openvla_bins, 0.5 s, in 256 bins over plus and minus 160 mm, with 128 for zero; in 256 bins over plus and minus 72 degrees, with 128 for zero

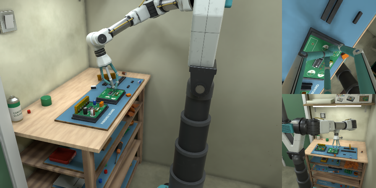R -151 -33 1299, 32 88 36, 91 -18 -36, 3, tips 0 7 196, 9 -1 198, -9 -1 198. Base. Camera 567, 3 -91 -42

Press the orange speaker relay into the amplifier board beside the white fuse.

128 111 120 135 117 152 0 128 128 128 127 127 128 129 128 128 128 128 128
